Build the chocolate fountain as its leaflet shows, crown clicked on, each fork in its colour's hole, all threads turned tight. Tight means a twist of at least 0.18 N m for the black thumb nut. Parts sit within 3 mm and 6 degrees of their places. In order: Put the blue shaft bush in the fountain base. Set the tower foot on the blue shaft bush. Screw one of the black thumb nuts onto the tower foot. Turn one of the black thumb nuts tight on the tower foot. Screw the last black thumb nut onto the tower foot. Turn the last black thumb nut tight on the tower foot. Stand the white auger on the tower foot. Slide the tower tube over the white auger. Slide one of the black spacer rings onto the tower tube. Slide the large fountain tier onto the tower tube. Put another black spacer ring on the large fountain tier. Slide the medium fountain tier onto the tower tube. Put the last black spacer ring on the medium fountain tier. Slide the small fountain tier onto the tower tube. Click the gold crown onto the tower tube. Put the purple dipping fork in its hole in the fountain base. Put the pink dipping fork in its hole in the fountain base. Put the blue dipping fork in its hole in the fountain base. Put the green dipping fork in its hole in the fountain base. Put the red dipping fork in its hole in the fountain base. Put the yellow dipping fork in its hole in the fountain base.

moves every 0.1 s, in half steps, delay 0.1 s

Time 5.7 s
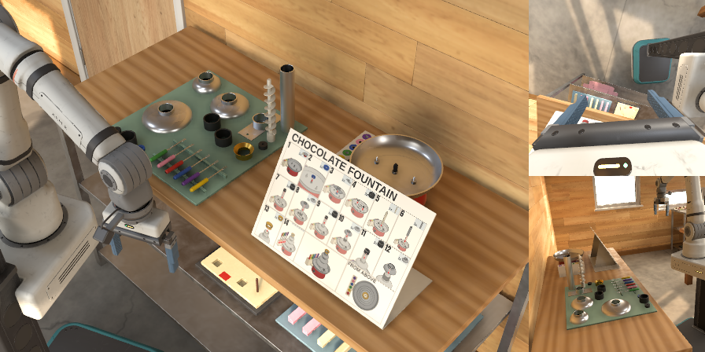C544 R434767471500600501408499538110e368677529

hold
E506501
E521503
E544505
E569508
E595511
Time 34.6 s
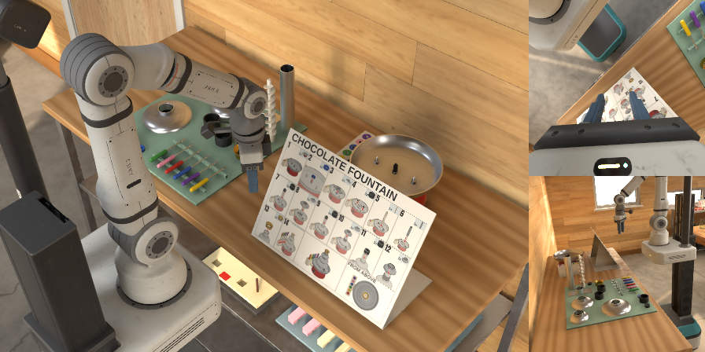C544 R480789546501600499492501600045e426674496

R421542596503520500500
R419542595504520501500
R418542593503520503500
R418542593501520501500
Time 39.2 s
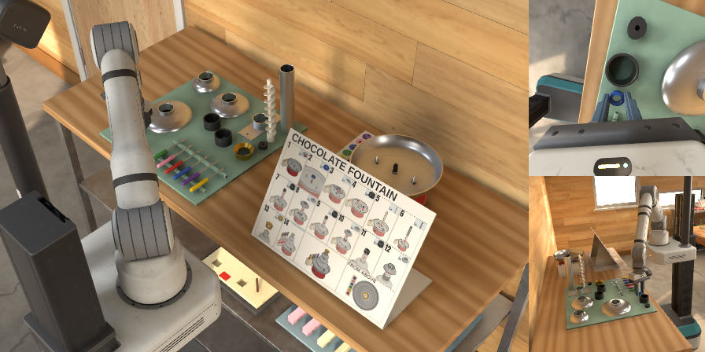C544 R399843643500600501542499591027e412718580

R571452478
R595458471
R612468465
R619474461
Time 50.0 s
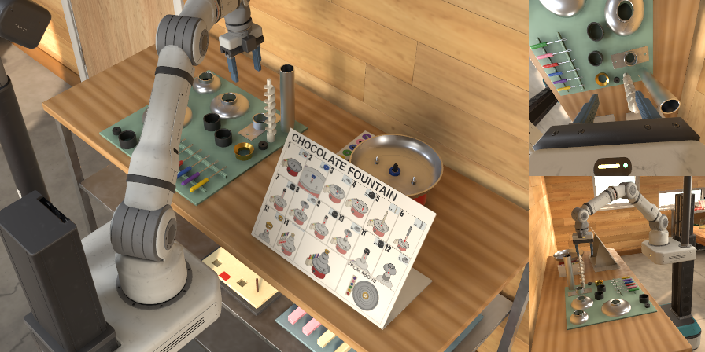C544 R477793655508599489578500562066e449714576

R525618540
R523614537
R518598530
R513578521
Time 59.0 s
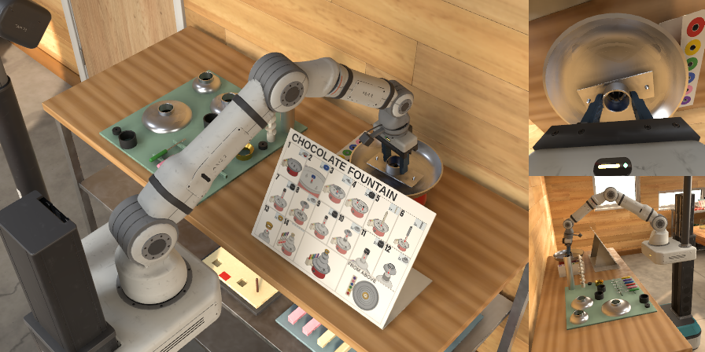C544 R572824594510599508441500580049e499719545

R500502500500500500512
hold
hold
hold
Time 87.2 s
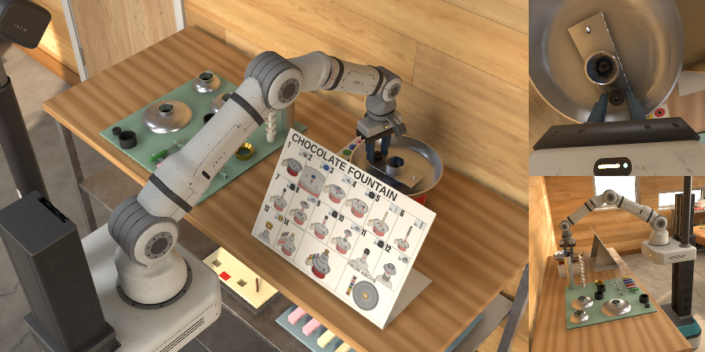C544 R561824603501600500419500441035e496723552

R500498500497382500500
R500500500500384500500
R499500499500384500500
R499498499499386499500
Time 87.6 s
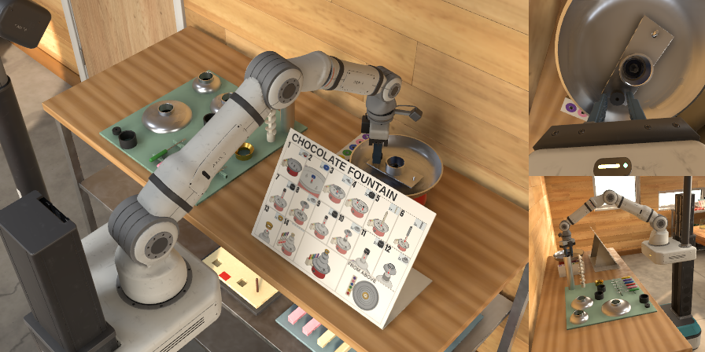C544 R561824604500600500495500400035e496723552

R500500500499422499500
R500500500500468500500
hold
hold
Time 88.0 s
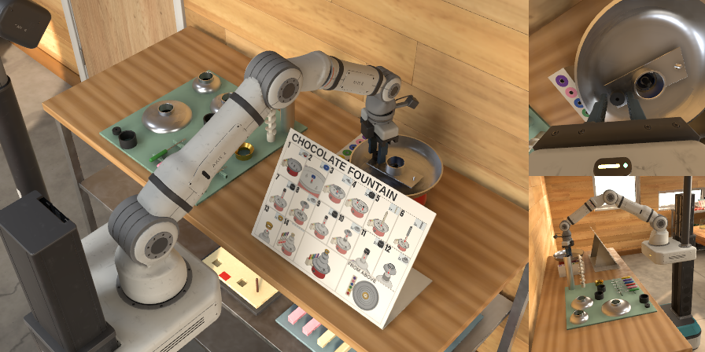C544 R561824603501600500541500409035e496723552

R500498500500502500487
hold
R500500500
hold
hold
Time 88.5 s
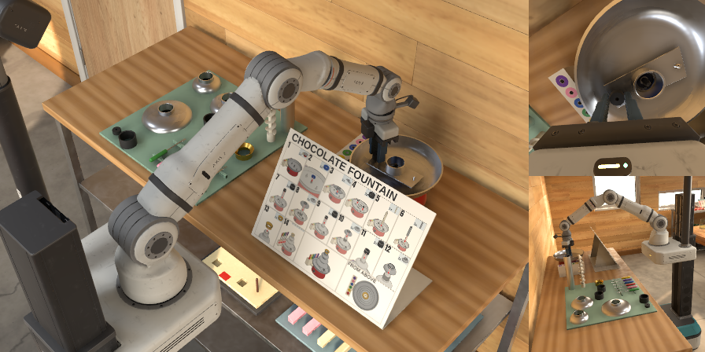C544 R561824603500600500540500408026e496723552

hold
R499500501500502500493
R499500501500540500504
R499500501501586501500
R499500501503612500500
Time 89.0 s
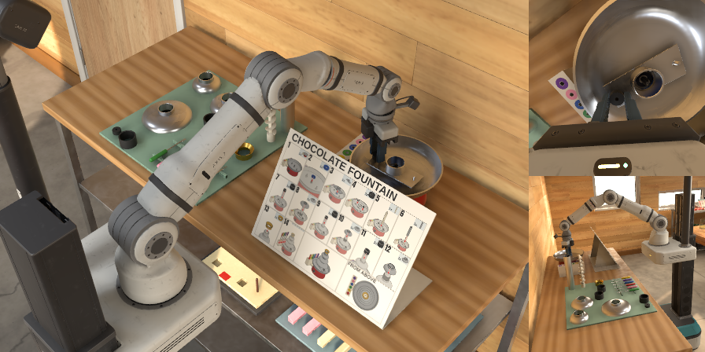C544 R561824603501600500529500404026e496723552

R499500501503618500500
R499500501503616500500
R500500500503616500500
R499500499503618500500
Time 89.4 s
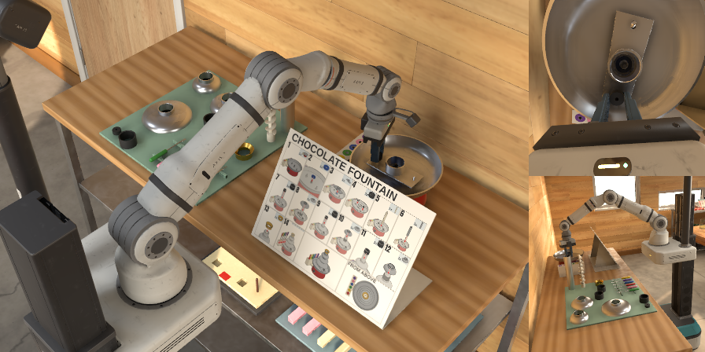C544 R561824603501600500446500416026e496723552

R499500499503618500500
R499500499501618501500
R499500499501618501500
R497500500501616501500
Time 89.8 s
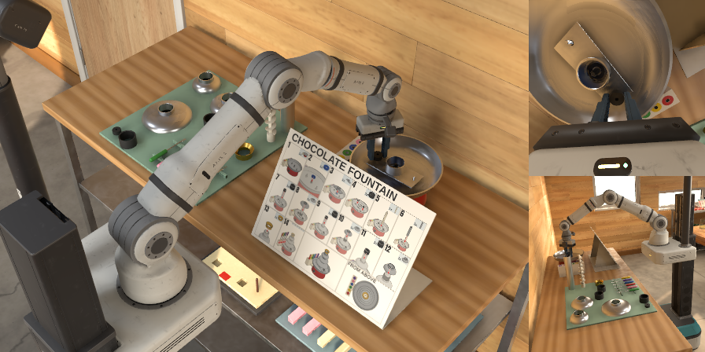C544 R562824604500600500401500489026e496723552

R496500499501616501500
R496500499501618501500
R496500499501618501500
R496502499501618501500
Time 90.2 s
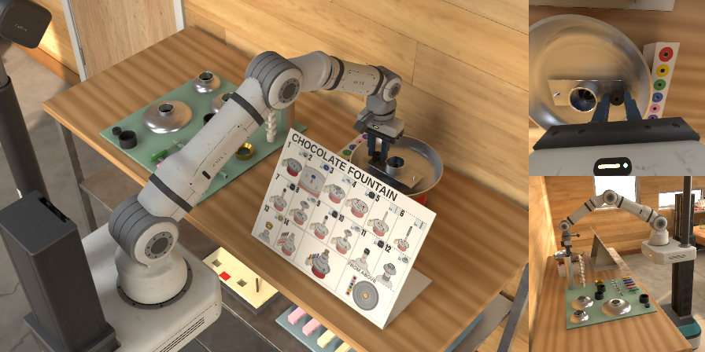C544 R562824604501600500428501570026e496723552

R496502499501616501500
R494502500503616500500
R494502500503618500500
R496502501504618501500
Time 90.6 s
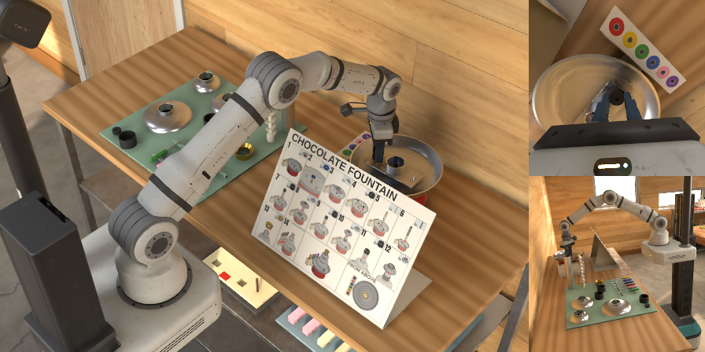C544 R562824603501600499508501600026e496723552

R496502501504616501500
R496502501503616500500
R496502501503618500500
R496502501503618500500
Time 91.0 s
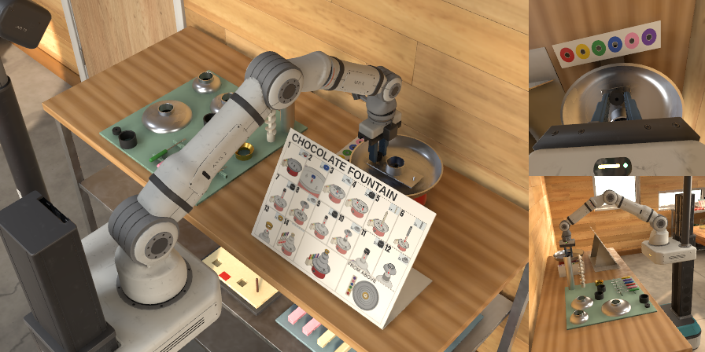C544 R562824603501600499582500557026e496723552

R496502501503618500500
R497502503503616500500
R497502503503614500500
R497502503501578501500
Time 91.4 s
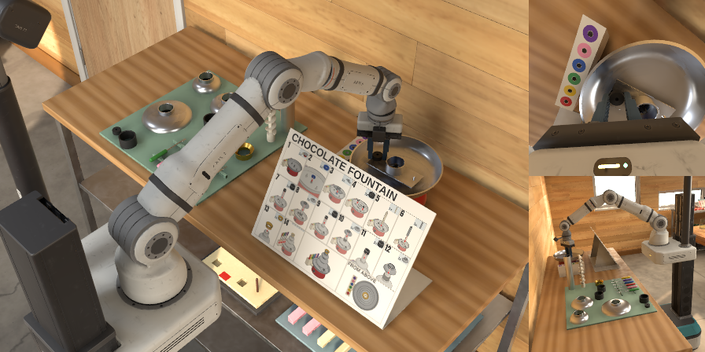C544 R562824603501600500596499472026e496723552

R499502501501530501500
hold
hold
R499500501500500500510
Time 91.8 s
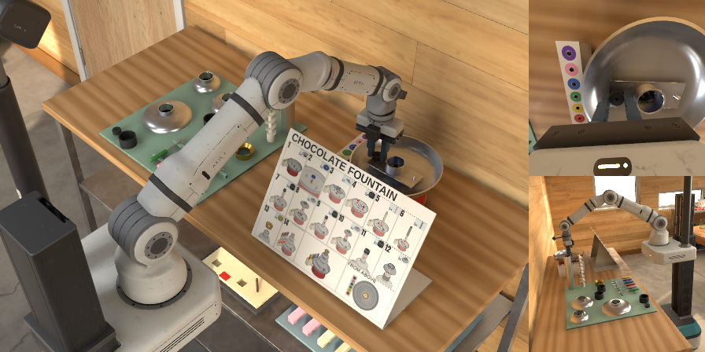C544 R562824603501600500580499441026e496723552

hold
hold
R500500500
R500500500500482500500
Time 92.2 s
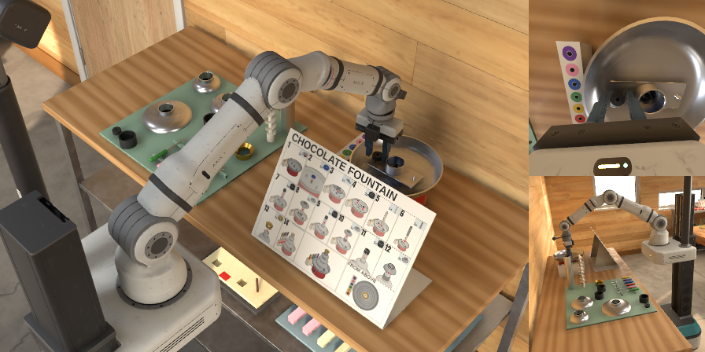C544 R561824603501600499580499441036e496723552

R500500500500436500500
R500500500500398500500
R499498499500384500500
R499498499499384499500
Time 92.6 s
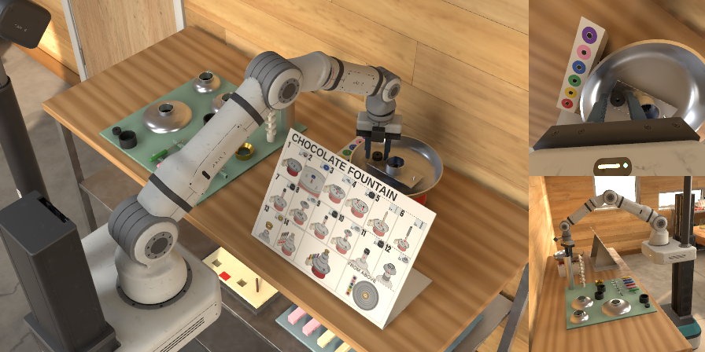C544 R561825604500600500600500490036e496723552

R500498500497384500500
R500500500497382500500
R500500500499382501500
R500500500500384500500
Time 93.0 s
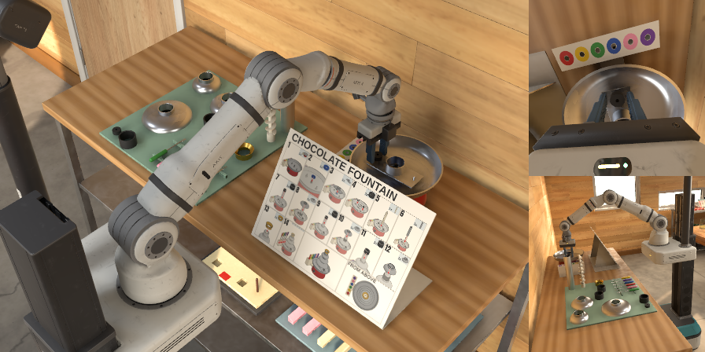C544 R561825603501600500570500571036e496723552

R500500500500384500500
R500500500497382500500
R500498500497382500500
R500500500500384500500
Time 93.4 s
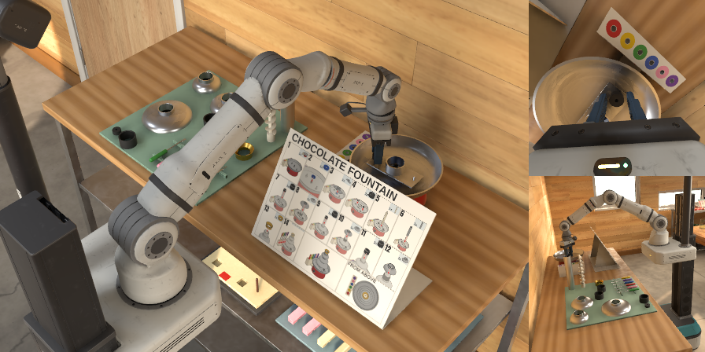C544 R561825604500600500489500599036e496723552

R500500497500384500500
R499498499499382499500
R500498500499382499500
R500500500497384500500
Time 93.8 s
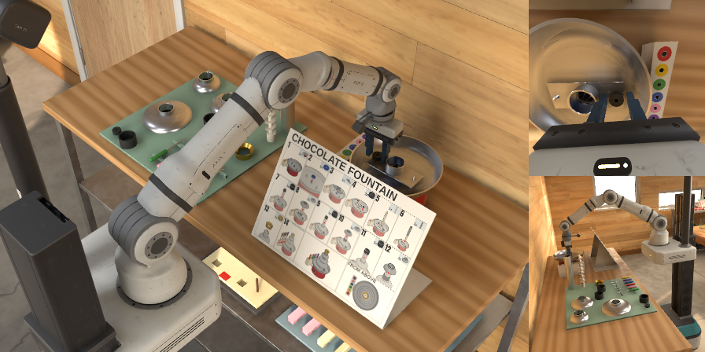C544 R561824603501600500416500555036e496723552

R500500500497384500500
R500500500499382499500
R500498500500382500500
R500498500499384501500
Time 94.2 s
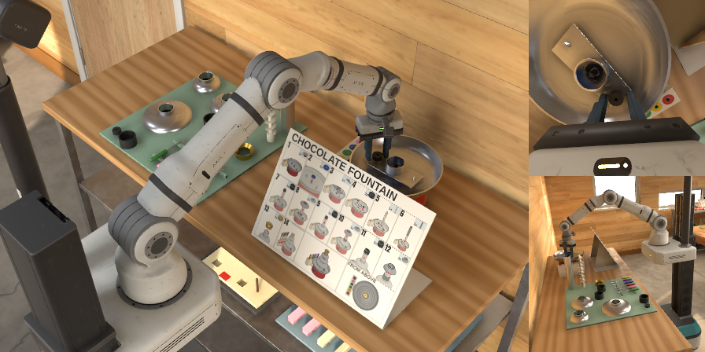C544 R561825603501600500405501470036e496723552

R500500500499384499500
R499500499499382499500
R499498499499382499500
R500500500500384500500
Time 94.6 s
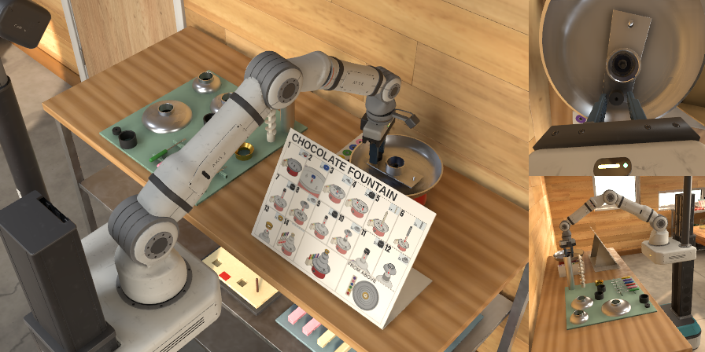C544 R561824603501600500463500407036e496723552

R500500500499384501500
R500500500499402499500
R500500500499446499500
R500498500500484500500
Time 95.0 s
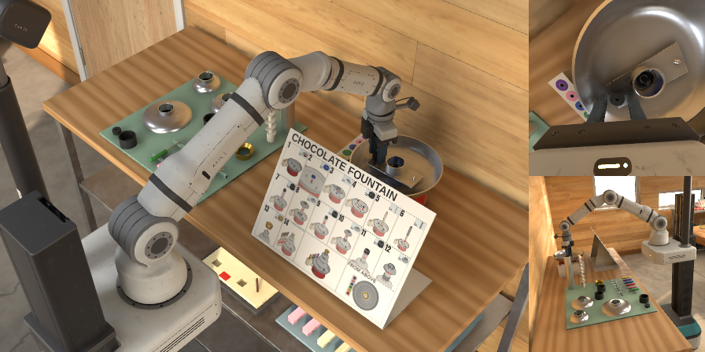C544 R561825603500600500533500406036e496723552

hold
hold
R499500499500500500486
hold
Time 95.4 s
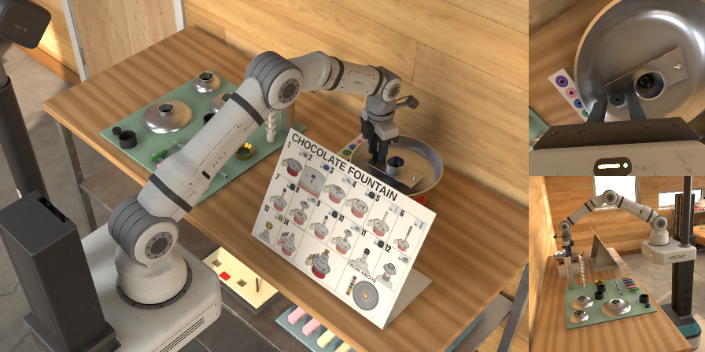C544 R561824604500600500540500408036e496723552

hold
hold
R499498501500518500500
R499500501500564500494
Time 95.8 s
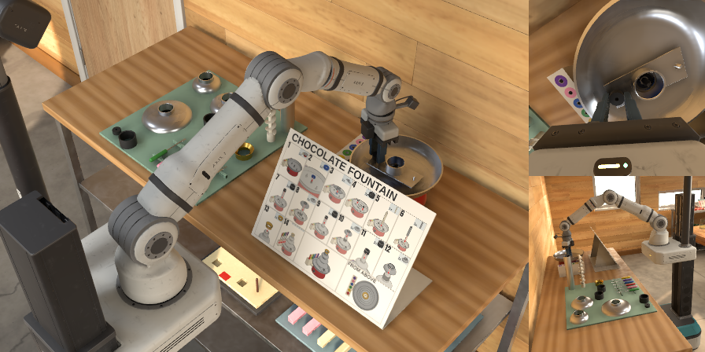C544 R561825603500600500539500408026e496723552

R499500501503602500500
R500500500503616500500
R500500500503616500500
R500500500501616501500
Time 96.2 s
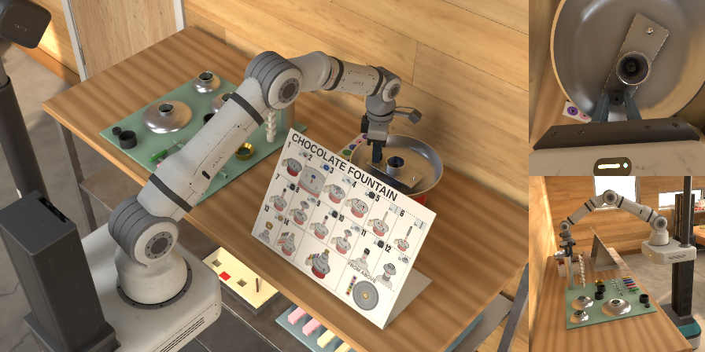C544 R561825603501600500466500406026e496723552

R500500500503618500500
R499500499503618500500
R499500499500618500500
R499500499500618500500
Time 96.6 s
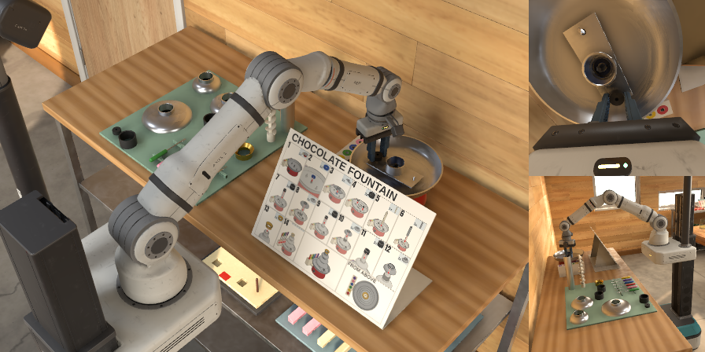C544 R562825604500600500406500467026e496723552

R497500497501616501500
R497500497503616500500
R497500497501618501500
R496500499501618501500
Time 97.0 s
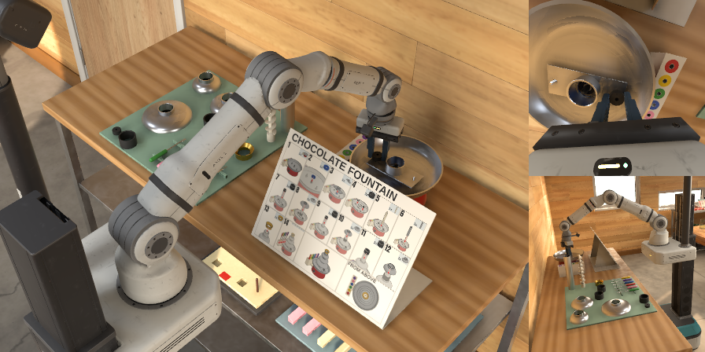C544 R562825604501600500409501542026e496723552

R496500499501618501500
R496500499501616501500
R494500500501616501500
R494500500503618503500
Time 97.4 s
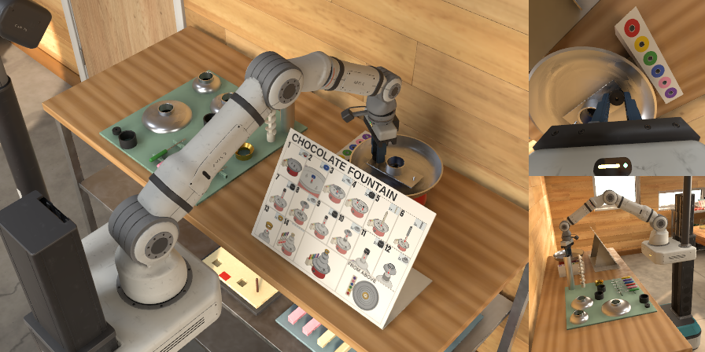C544 R562825603501600499486501599026e496723552

R494500500504618501500
R494500500503616500500
R496500501503616500500
R496500501503618500500
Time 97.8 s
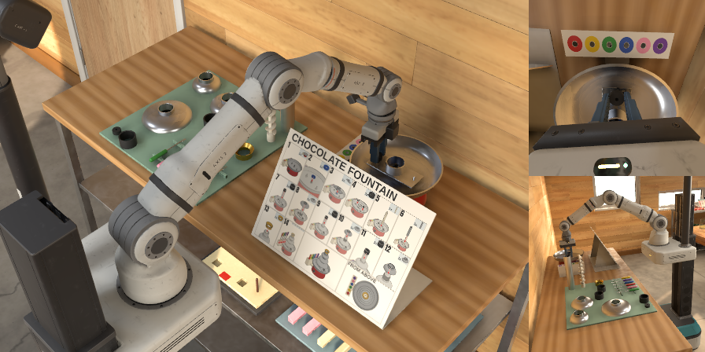C544 R562825603501600499568500573026e496723552

R496500501503618500500
R497500503503616500500
R497500503503616500500
R497500503503618500500
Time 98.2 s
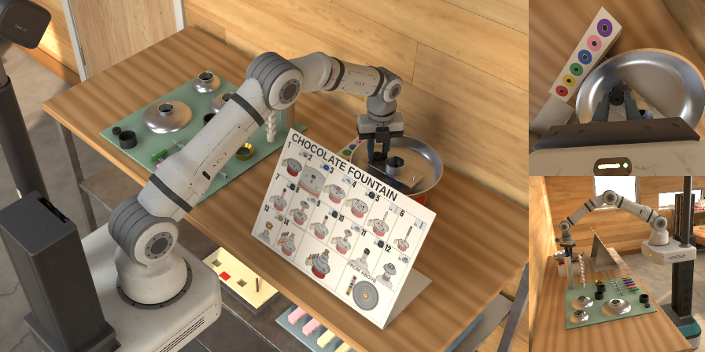C544 R562825603500600499600500494026e497723552

R497500503503600500500
R497500503501554499500
hold
hold
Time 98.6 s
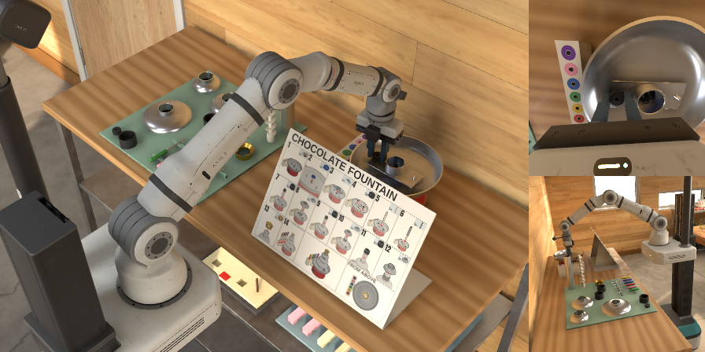C544 R561825603501600500580499440026e496723552

R500500500500500500500
hold
hold
hold
R500500500500500500510
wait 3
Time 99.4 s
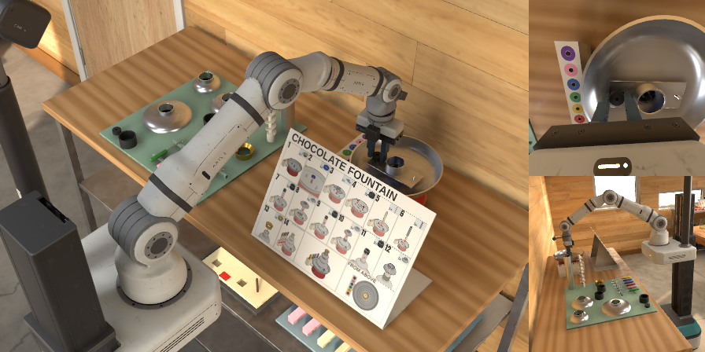C544 R561825603500600500580500440026e496723552

R500498500500498500500
R499498501500468500500
R499500501500420500500
R499500501500392500500
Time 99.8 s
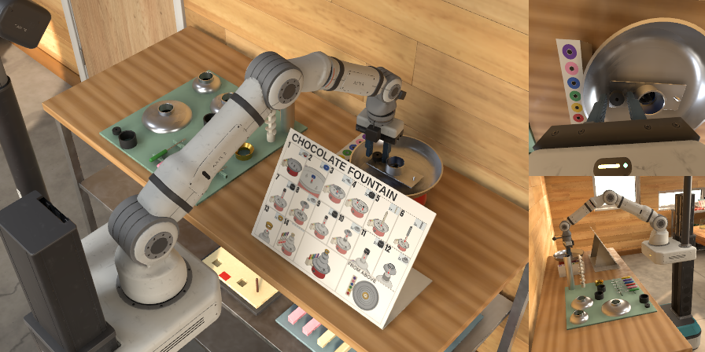C544 R561825603500600500582500443036e496723552

R500500500499384499500
R500500500499382499500
R500500500497382500500
R500498500499384501500
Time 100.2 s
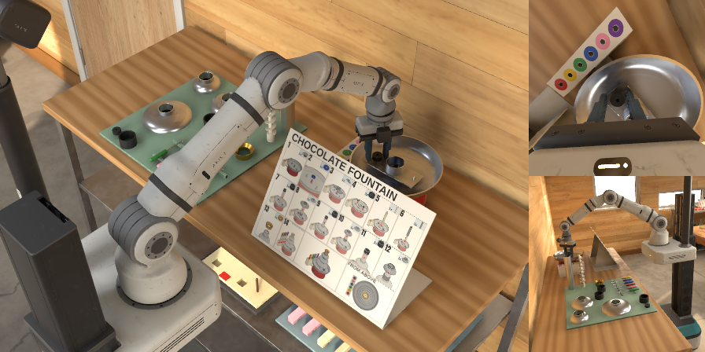C544 R561825604501600500595499530036e496723552

R499498499499384501500
R499500499499384499500
R500500500499382499500
R500500500499382501500
